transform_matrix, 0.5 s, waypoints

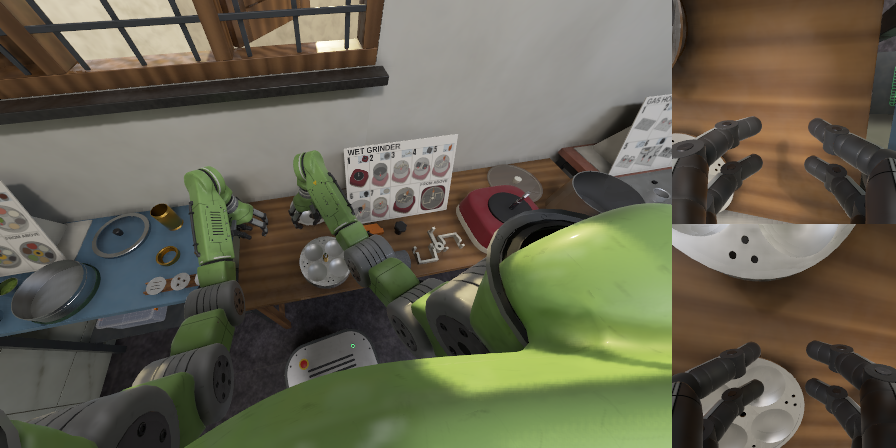R 559 -56 81, -3 16 -99, -9 98 16, 37, tips 19 -27 146, 18 27 147, -18 27 147, -18 -26 146. L 563 122 96, -5 -22 -97, 18 96 -22, 38, tips 19 28 147, 18 -27 147, -18 -27 147, -18 27 146. Base. Camera 100 -21 777, 50 -16 -85, -31 -95 0
right matrix: -0.996 -0.087 -0.030 0.559 -0.091 0.983 0.160 -0.056 0.015 0.162 -0.987 0.081; gripper: 0.037; thumb: 0.019 -0.027 0.146; index: 0.018 0.027 0.147; middle: -0.018 0.027 0.147; ring: -0.018 -0.026 0.146
left matrix: -0.982 0.182 -0.053 0.563 0.189 0.957 -0.218 0.122 0.011 -0.225 -0.974 0.096; gripper: 0.038; thumb: 0.019 0.028 0.147; index: 0.018 -0.027 0.147; middle: -0.018 -0.027 0.147; ring: -0.018 0.027 0.146
base: 0.000 0.000 0.000

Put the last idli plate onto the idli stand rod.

right matrix: -0.991 -0.133 -0.031 0.614 -0.137 0.966 0.220 -0.045 0.001 0.222 -0.975 0.061; thumb: 0.019 -0.026 0.146; index: 0.018 0.026 0.147; middle: -0.018 0.026 0.146
left matrix: -0.957 0.282 -0.068 0.602 0.290 0.933 -0.210 0.136 0.004 -0.221 -0.975 0.095; thumb: 0.019 0.027 0.147
